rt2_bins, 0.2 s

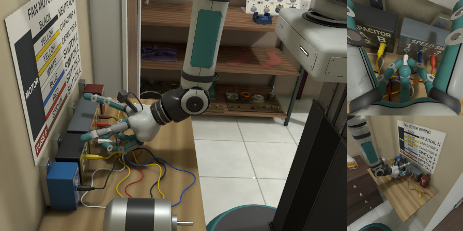R 623 175 49, 84 1 -55, -34 -78 -53, 86, tips 0 -119 127, 112 -36 129, 9 9 144, 12 -17 93, -12 -3 145. Base. Camera 492 847 556, -4 -85 -53, -100 1 7

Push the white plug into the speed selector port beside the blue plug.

0 131 128 128 128 128 128 141 128 128 128 128 128 128 128 128 128 128 128 128 128 128 128 128 128 128
